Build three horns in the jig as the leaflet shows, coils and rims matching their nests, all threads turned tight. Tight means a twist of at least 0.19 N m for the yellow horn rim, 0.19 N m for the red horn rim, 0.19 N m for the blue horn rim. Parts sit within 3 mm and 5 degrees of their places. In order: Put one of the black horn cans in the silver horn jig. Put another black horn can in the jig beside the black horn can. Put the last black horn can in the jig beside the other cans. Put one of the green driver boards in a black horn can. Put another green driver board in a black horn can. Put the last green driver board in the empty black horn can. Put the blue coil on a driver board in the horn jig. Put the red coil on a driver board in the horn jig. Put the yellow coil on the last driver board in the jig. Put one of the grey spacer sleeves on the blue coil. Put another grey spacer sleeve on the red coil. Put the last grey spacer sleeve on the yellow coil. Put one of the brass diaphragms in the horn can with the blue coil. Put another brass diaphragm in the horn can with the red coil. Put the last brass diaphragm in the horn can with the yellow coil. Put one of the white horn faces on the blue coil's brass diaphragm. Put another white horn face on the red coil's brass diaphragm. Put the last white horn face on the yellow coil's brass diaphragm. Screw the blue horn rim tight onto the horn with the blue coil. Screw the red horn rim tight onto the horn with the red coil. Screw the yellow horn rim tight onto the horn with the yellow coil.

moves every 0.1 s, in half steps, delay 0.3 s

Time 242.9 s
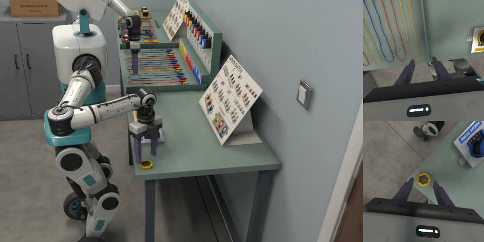C529 R473721561500600500569500572067e407660527 L444700729500600500520500402060e394612782

hold
R501514502
R500528503
R498532501
R499530498
R500522500
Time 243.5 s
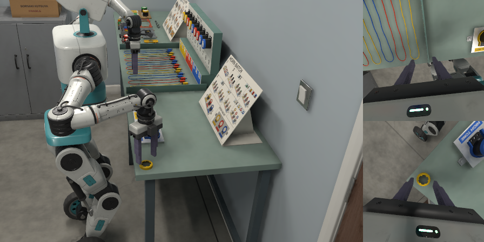C529 R474722561500600500569500572067e407660527 L444700729500600500520500402060e394612782

R500512500500500500460
R500506500500500500460e501508502
R500502500500500500460
hold
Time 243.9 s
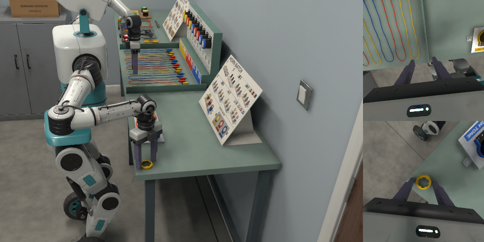C529 R473728561500600500569500572067e407659527 L444700729500600500520500402060e394612782

hold
hold
R500500500500500500460
R500500500500500500490
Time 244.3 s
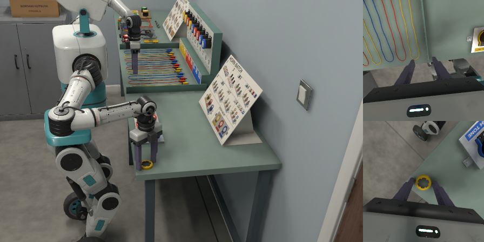C529 R473729561500600500569500572067e407660527 L444700729500600500520500402060e394612782

R500498500500500500490
R500486500500500500490
R500470500
R499446506500496500500
R501430517500488500500
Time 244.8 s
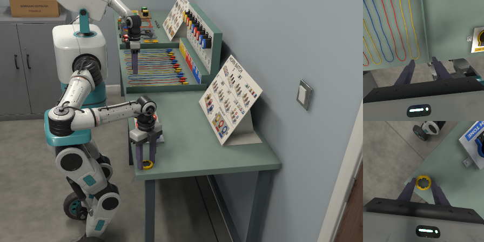C529 R473729561500600500569500572053e407660527 L444700729500600500520500402060e394612782

R504438548498468501500e549496498
R505460576500450503500
R507480595501436502500
R505494602501432502500
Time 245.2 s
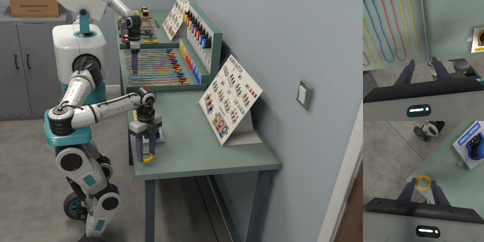C529 R473718563501600500566499575053e408660527 L444700729500600500520500402060e394612782

R504500605500432500500
R504502605502430499500
R500502606503430500500
R496500604503432500500
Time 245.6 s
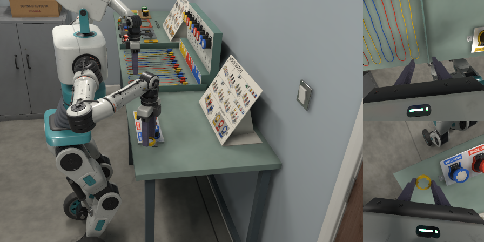C529 R475712582499600499528501596053e426655527 L444700729500600500520500402060e394612782

R496500604503432500500e602466555
R494500605503432500500e602462571
R491500604503434500500e597464585
R487500602503434500500
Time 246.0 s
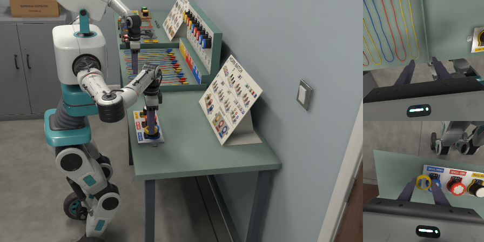C529 R475712605500600499476501597053e449649535 L444700729500600500520500402060e394612782

R487498602503434500500
R487498602502434499500
R485500599502438499500
R485500589501442502500e544490597
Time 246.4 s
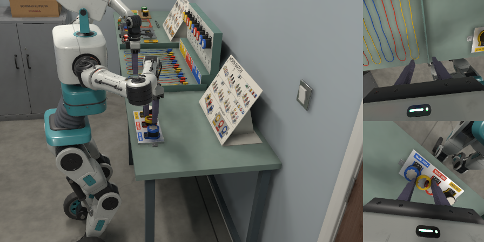C529 R473712628500600499431500572053e471641553 L444700729500600500520500402060e394612782

R487500575501452502500e530492583
R490500560503462500500e518494564
R494502545503472500500
R496506531502480499500
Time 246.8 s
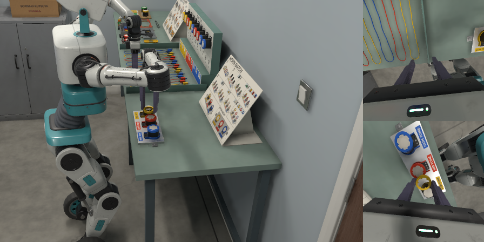C529 R469712649500600499405500533053e485638576 L444700729500600500520500402060e394612782

R497508520500488500500
R499506508500494500500
hold
hold
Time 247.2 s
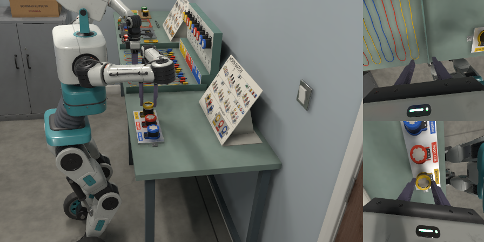C529 R468713659500600500401500510053e488638588 L444700729500600500520500402060e394612782

hold
hold
hold
R500502500
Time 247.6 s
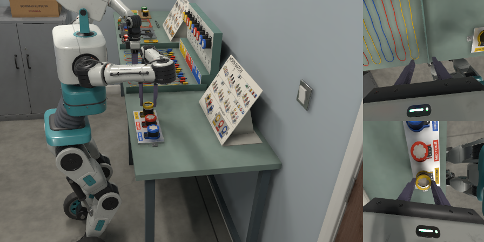C529 R468714660500600500400500507053e488638589 L444700729500600500520500402060e394612782

R500506497
R500510497
R502510499
R500510500
R500508500
R500506500
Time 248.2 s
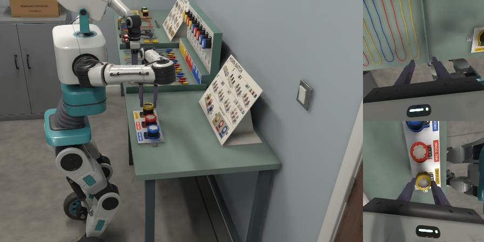C529 R468715660500600500400500507053e488639589 L444700729500600500520500402060e394612782

hold
R500500500
hold
hold
hold
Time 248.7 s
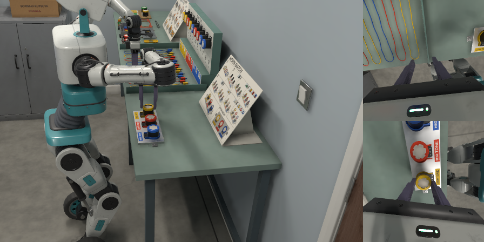C529 R468716660500600500400500507053e488640588 L444700729500600500520500402060e394612782

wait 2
R500500500500506500500
R500502500500544500500
R500502500500586500500
R500502500500604500500e498492501
R500502500500606500500
R500502500500606500500
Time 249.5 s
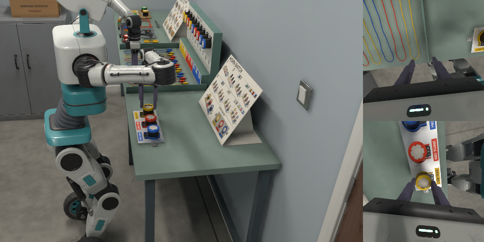C529 R468716660500600500402500521053e488640588 L444700729500600500520500402060e394612782

R500502500500606500500
R500502500499606498500e501494502
R500502500499608498500
R500502500500608500500e498490501
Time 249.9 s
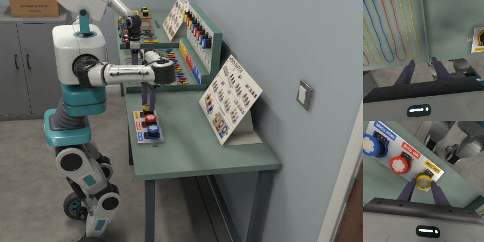C529 R468717660500600500446500584053e488639588 L444700729500600500520500402060e394612782

R500502500500606500500
R500502500500606500500
R500502500500606500500e498490501
R500502500500608500500
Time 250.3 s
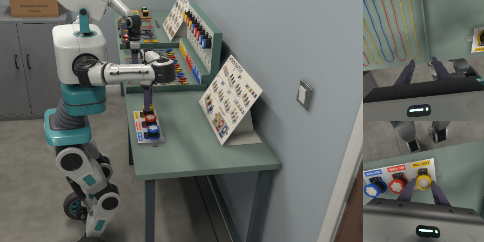C529 R468717660500600500523500597053e488638589 L444700729500600500520500402060e394612782

R500502500500608500500
R500502500500606500500e500494503
R500502500500606500500
R500502500500606500500e498490504
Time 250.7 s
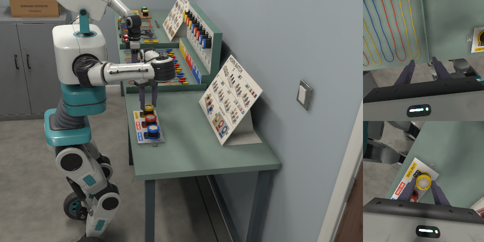C529 R468717660500600500586500551053e488636589 L444700729500600500520500402060e394612782

R500502500500608500500
R499502498500608500500
R499502498500606500500e498490501
R499502498500606500500
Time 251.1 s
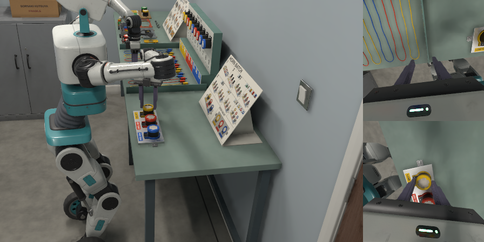C529 R468717660500600500597500474053e488634589 L444700729500600500520500402060e394612782

R500502500500606500500
R500502500500606500500e498490504
R500502500500608500500
R500502500500608500500e497486502
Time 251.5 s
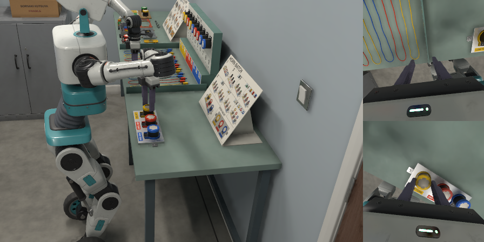C529 R468717660501600500548500413053e487632590 L444700729500600500520500402060e394612782

R500502500500606500500
R498502501500606500500
R498502501500600500510
R500502500500562500508
